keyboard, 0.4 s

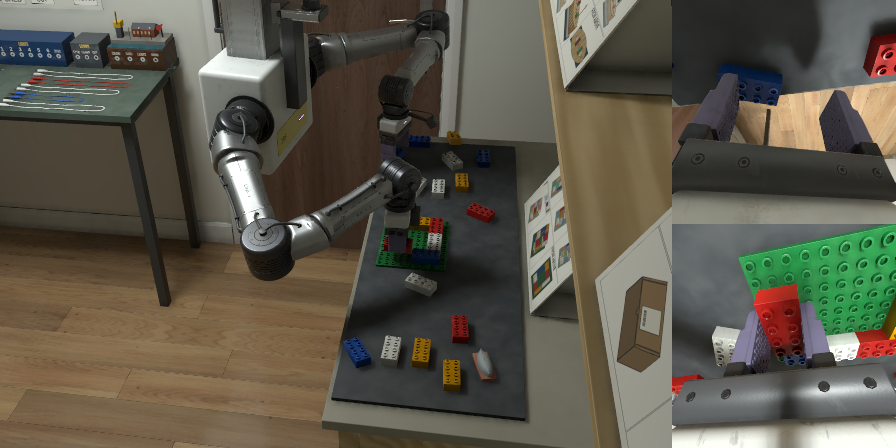R 108 1056 1410, 0 100 0, 18 0 98, 30. L 128 1053 1831, 0 100 -1, -48 0 -88, 77. Base. Camera 1119, -2 58 82, 100 3 0

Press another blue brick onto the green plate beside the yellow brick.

R> x9 L> a3 f6 w33 e2
